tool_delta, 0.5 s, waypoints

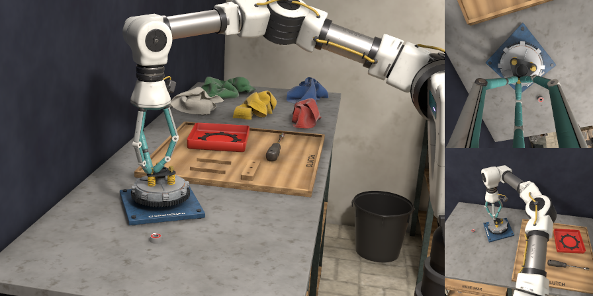R -146 504 1270, 0 100 0, 54 0 -84, 5, tips 0 -9 199, 7 5 199, -9 4 199. Base. Camera 609, 1 34 94, 100 -2 0

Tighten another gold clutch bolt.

R500500500500500639495t500509497i488493495m513493494 B500500500
